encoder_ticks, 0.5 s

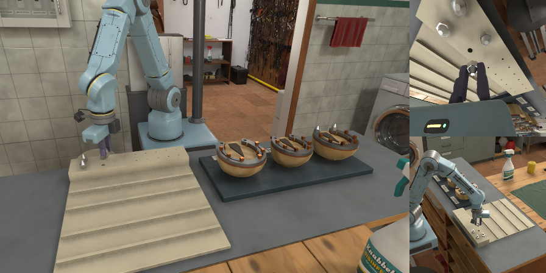R joints 46 19 14 120 -20 48 -102, 397 -238 92, 0 -1 -100, -87 49 -1, 17. Torso joints 437. Base. Camera 1159 -196 486, -85 30 -44, 31 95 3
2574,2266,2202,3408,1825,2599,890,17,437,0,0,2048

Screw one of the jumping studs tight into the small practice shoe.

2450,2187,2263,3466,1823,2631,985,0,437,0,0,2048
